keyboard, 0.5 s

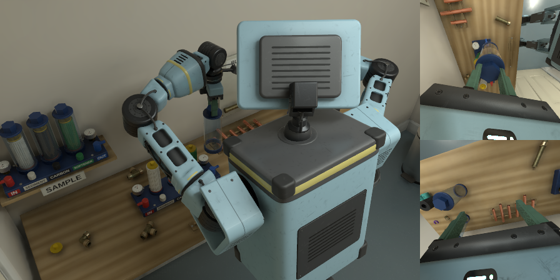R 294 921 1257, 0 100 -1, -85 -1 -53, 110. L -8 813 1071, 0 100 0, 23 1 -97, 36. Base. Camera 1190, -1 67 75, 100 2 0

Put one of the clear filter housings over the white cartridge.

L> a106 r15 s29 q19 x35
